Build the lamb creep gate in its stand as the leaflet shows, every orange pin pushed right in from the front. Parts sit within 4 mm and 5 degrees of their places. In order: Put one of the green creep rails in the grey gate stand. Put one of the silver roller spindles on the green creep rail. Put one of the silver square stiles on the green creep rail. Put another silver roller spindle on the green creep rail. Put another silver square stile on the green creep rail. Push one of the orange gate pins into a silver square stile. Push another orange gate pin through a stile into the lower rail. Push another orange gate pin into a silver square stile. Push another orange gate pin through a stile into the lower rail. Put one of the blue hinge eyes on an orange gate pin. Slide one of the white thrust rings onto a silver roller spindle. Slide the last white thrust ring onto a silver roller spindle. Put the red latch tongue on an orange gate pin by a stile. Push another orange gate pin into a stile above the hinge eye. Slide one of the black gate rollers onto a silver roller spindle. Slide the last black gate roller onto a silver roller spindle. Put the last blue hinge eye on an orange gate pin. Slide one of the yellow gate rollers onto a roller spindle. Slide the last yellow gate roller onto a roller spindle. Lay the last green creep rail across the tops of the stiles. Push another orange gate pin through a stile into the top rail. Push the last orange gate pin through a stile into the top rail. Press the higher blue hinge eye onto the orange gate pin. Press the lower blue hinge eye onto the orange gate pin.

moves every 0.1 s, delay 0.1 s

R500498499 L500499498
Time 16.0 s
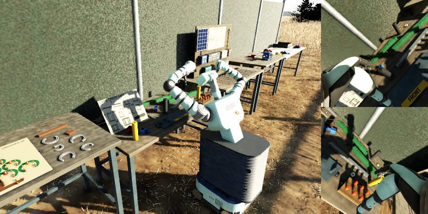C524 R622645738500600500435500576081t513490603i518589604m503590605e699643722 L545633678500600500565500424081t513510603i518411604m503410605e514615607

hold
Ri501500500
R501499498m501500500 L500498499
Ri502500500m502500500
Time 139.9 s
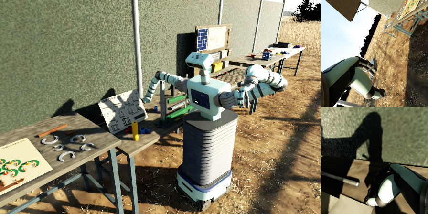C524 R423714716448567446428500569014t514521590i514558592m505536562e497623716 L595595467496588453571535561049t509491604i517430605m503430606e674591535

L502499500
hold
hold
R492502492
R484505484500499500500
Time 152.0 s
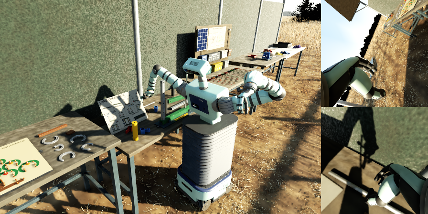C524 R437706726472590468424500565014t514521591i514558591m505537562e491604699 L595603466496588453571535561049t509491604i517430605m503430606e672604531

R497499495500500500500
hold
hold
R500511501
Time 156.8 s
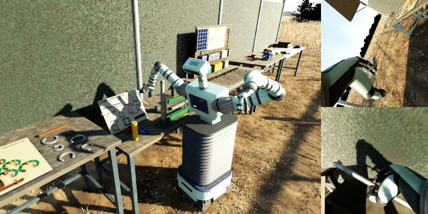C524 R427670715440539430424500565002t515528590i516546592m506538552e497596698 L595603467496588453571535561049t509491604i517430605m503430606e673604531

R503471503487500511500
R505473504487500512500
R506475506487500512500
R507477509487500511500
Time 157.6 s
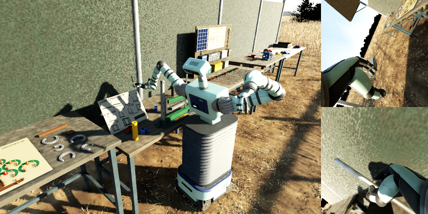C524 R433649722435488425424500565002t515528590i516546592m506538552e502598705 L595603467496588453571535561049t509491604i517430605m503430606e672604531

R520490524487500511500
R522490524487500510500
R519484520489500509500
R514475514493500507500
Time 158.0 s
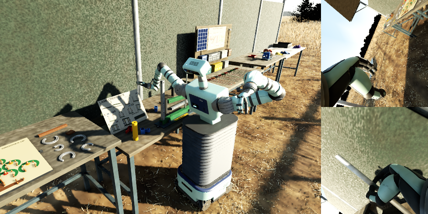C524 R441644732439464430424501565002t515528590i516546592m506538552e503603710 L595603467496588453571535561049t509491604i517430605m503430606e672604531

R507462507
R503458502499500501500
R502474499
R501491499
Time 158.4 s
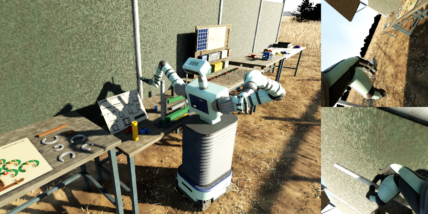C524 R444629735441458431424500565002t515528590i516546592m506538552e507595707 L595603467496588453571535561049t509491604i517430605m503430606e672604531

hold
hold
L502499500
hold
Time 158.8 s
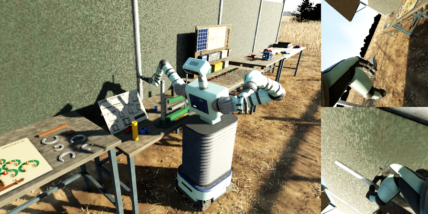C524 R443629735441458431424500565002t515528590i516546592m506538552e507595707 L595603467496588453571535561049t509491604i517430605m503430606e672604531

R503497499
hold
R502497500
hold
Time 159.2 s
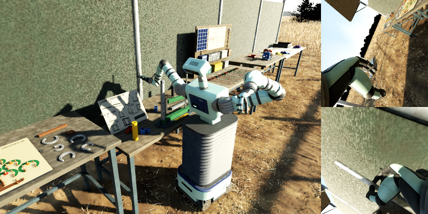C524 R444629735441458431424500565002t515528590i516546592m506538552e507595707 L595603467496588453571535561049t509491604i517430605m503430606e672604531

hold
R502492497500501500500
R503486493500502500500
R503479491
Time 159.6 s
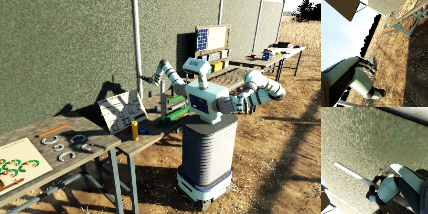C524 R444627734440458432425500566002t515528590i516546592m506538552e508592705 L595603467496588453571535561049t509491604i517430605m503430606e672604531

R503475491
R504477495
R503482498
R502490499
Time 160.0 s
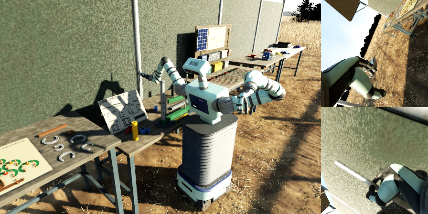C524 R445619731440458433425500567002t515528590i516546592m506538552e511586701 L595603467496588453571535561049t509491604i517430605m503430606e672604531

hold
hold
hold
hold
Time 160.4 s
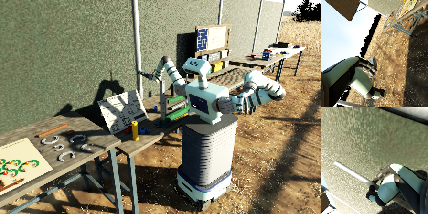C524 R445618731440458432425500567002t515528590i516546592m506538552e511586700 L595603467496588453571535561049t509491604i517430605m503430606e672604531

B500502499
B501507498
B503515496
B504523493
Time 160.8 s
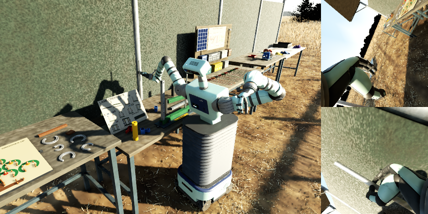C524 R446618731439457433426501567002t515528590i516546592m506538552e513586698 L595602466496588453572535560049t509491604i517430605m503430606e673604528

B505531490
Rt501511496 B506538488
B507545486
B508550485
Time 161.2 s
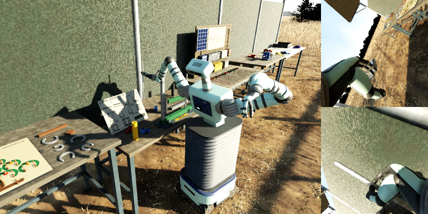C524 R456618721437458435428500569002t515528590i516546592m506538552e524585686 L597603451495588453573535558049t509491604i517430605m503430606e677605510

B509555483
B510560482
B511563480
B511565480
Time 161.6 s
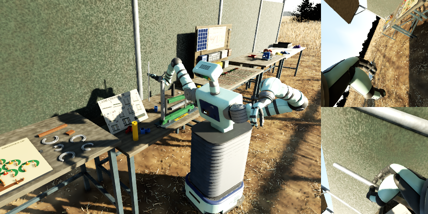C524 R473618706434458438432500573002t515528591i516546592m506538552e539586666 L599603429492588454576535554049t509491604i517430605m503430606e682604482

B511567479
B511568479
B511568479
B511567480
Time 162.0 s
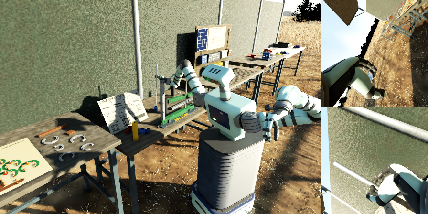C524 R492618686430458443437500577002t515528591i516546592m506538552e555586642 L599603401489588454580535549049t509491604i517430605m503430606e686604449

B511564480
B511561481
B510557482
B509552484
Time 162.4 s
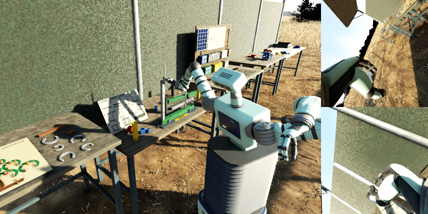C524 R508617666427458447441500581002t515528591i516546592m506538552e568586620 L598603375486588455583535544049t509491604i517430605m503430606e687604419

B508547486
B506540488
B505534489
B504527491
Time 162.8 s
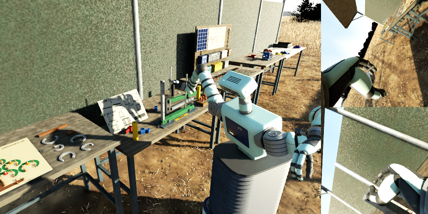C524 R519617651424458450445500584002t515528591i516546592m506538552e576586604 L596603357484588456584535540049t509491604i517430605m503430606e687604399

B503519494
B502511497
hold
hold
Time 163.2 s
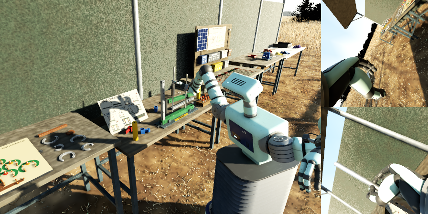C524 R523617646424458451446500584002t515528591i516546592m506538552e578586599 L595603350484588456585535539049t509491604i517430605m503430606e687604392

R501499503
hold
hold
R504500501
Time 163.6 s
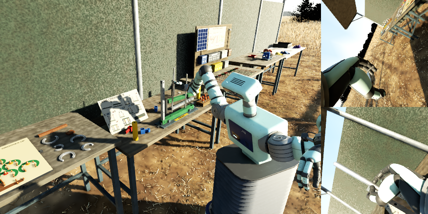C524 R522618647424458451446500584002t515528591i516546592m506538552e578586599 L595603352484588456585535539049t509491604i517430605m503430606e687604393

R507506505500498500500
R509511510500497500500
R510514512500497500500
R509512510500497501500
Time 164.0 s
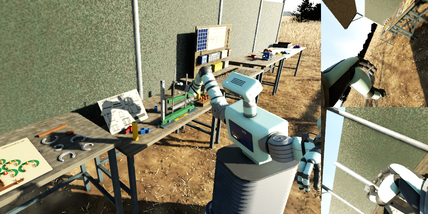C524 R525622650425458449444500583002t515528591i516546592m506538552e578591604 L595603351484588456585535539049t509491604i517430605m503430606e687604393

R507507506500497501500
R504502502
hold
R502497499
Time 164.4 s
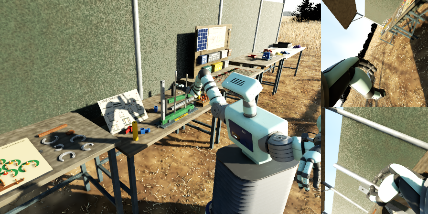C524 R527626652427457446441500581002t514528591i516546592m506538552e578594607 L595603352484588456585535539049t509491604i517430605m503430606e687604393

hold
R501499500
R501507501501500499500
R500516502
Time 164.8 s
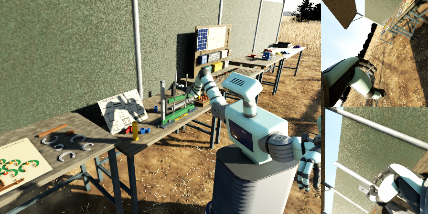C524 R527627652427458447441500581002t515528591i516546592m506538552e578596607 L595603351484588456585535539049t509491604i517430605m503430606e687604393

R499521502500500499500
R499520503500500499500
R497515505501501499500
R494509506
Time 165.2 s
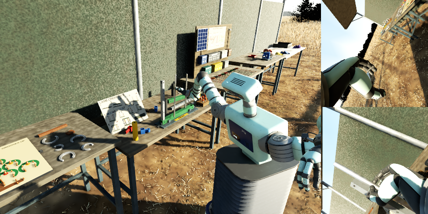C524 R526636654426459446441500581002t515528591i516546592m506538552e575603611 L595603351484588456585535539049t509491604i517430605m503430606e687604393

R492503508
R490499510500500499500
R487498512498500497500
R485498514496500496500
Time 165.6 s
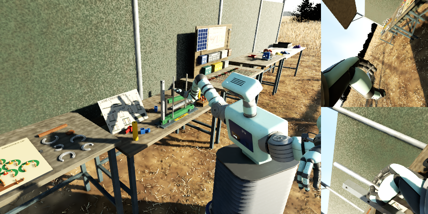C524 R522639659426460446441501581002t514528591i516546592m506538552e572607612 L595603351484588456585535539049t509491604i517430605m503430606e687604393

R485497515495500494500
R484497516494501493500
R484496516493501493500
R484496516493501493500
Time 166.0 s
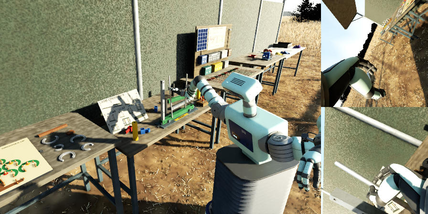C524 R514639666422463449442513580002t515528591i516546592m506538552e571609613 L595603351484588456585535539049t509491604i517430605m503430606e687604393

R483497516493501493500
R483497516494501493500
R484496516494501493500
R484496516493500493500
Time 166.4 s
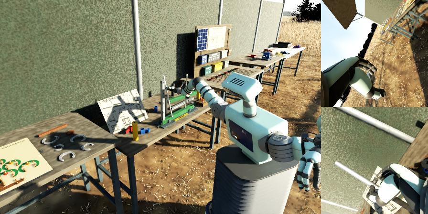C524 R506639674418466453444527578002t515528591i516546592m506538552e569613614 L595603351484588456585535539049t509491604i517430605m503430606e687604393

R484496516493500493500
R485497515494501493500
R491497509
R498497502499501499500
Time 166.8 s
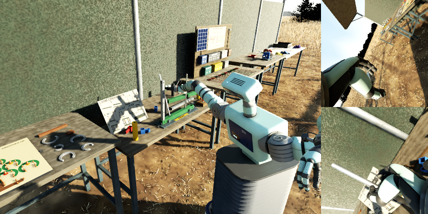C524 R499639681415470456447540575002t514528591i516547592m506538552e568620616 L595603352484588456585535539049t509491604i517430605m503430606e687604393

hold
R502496499
hold
hold
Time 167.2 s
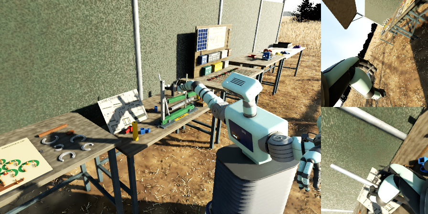C524 R498639681415470457448540575002t514528591i516547592m506538552e568619615 L595603351484588456585535539049t509491604i517430605m503430606e687604393

R501493500
R502488499
R504483497
R507481494501500501500
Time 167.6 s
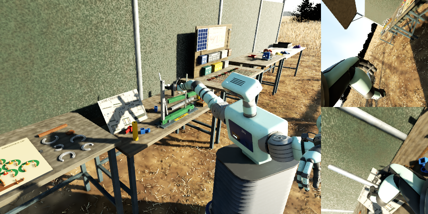C524 R498636681415470457448540575002t513528591i516547592m506538552e568617615 L595603352484588456585535539049t509491604i517430605m503430606e687604393

R512483489503500504500t505511495i502488492
R517487484505500505500
R520489482505499505500
R521490481505499506500
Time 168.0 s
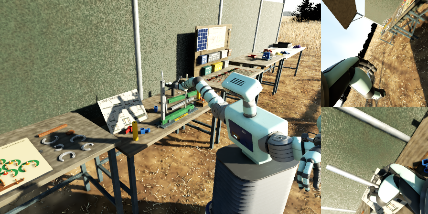C524 R504631676417468455446533577002t514528591i517546592m506538552e570607612 L595603351484588456585535539049t509491604i517430605m503430606e687604393

R521491481506500506500
R521491481506500506500
R521491481506499506500
R521491481506499506500
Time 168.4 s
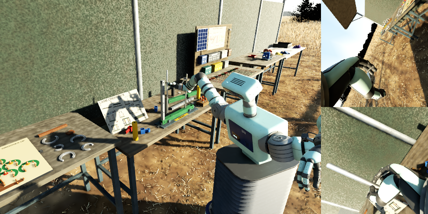C524 R513627667419464453444522580002t514528591i517546592m506538552e574599609 L595603351484588456585535539049t509491604i517430605m503430606e687604393

R521490481506499506500
R521490481506499506500
R521491481506499506500
R520492482505499506500
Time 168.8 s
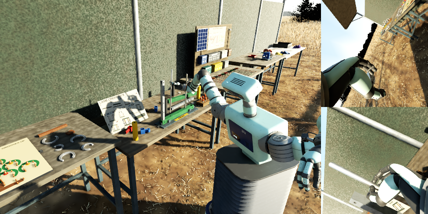C524 R521624659423462449442510581002t515528591i517546592m506538552e578594606 L595603351484588456585535539049t509491604i517430605m503430606e687604393

R517496485504499505500
R513500489504499504500
R507504494
R502506498
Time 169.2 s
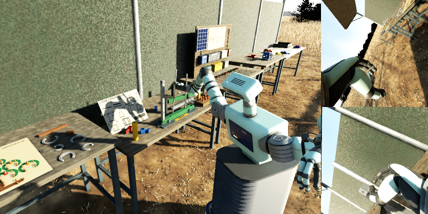C524 R528624653426460446441501581002t515528591i517546592m506538552e581593606 L595603351484588456585535539049t509491604i517430605m503430606e687604393

R501503500500500500500
hold
hold
R501507499
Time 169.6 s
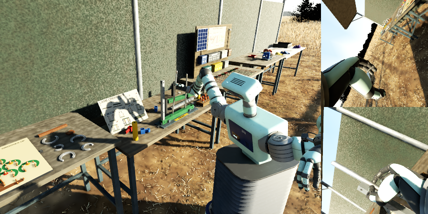C524 R527626653426460446441501581002t515528591i517546592m506538552e581594607 L595603351484588456585535539049t509491604i517430605m503430606e687604393

R500518500
R499522501500500501500
R498520502
R496514504
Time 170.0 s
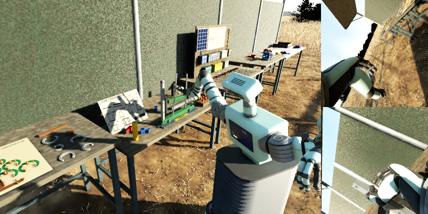C524 R527634653426460446441500581002t515528591i517546592m506538552e578601611 L595603351484588456585535539049t509491604i517430605m503430606e687604393

R494508506
R492503508
R489499510
R487497512498500498500
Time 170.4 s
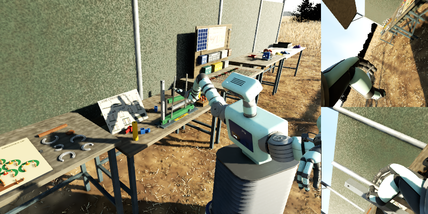C524 R523638657426460446441500581002t515528591i517546592m506538552e575606613 L595603351484588456585535539049t509491604i517430605m503430606e687604393

R486497514496500495500
R485498515494500494500
R484497516494501494500
R483496516494501493500
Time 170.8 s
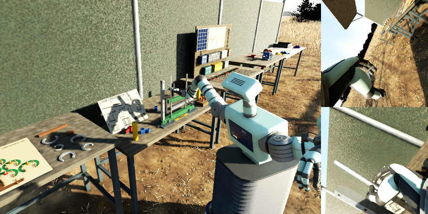C524 R516639664424461448441510580002t516528591i517546592m506538552e572608613 L595603351484588456585535539049t509491604i517430605m503430606e687604393

R484497516493501493500
R484497516493501493500
R484497516494501493500
R484496516494501493500
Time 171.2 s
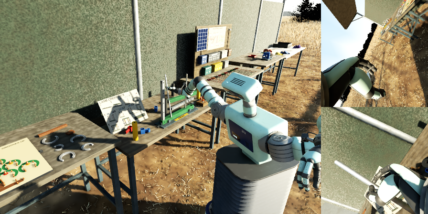C524 R508639672420464452443524578002t516528591i517546592m506538552e570612614 L595603351484588456585535539049t509491604i517430605m503430606e687604393

R483496516494500493500
R483497516494500493500
R485498516494501494500
R492497510496501496500
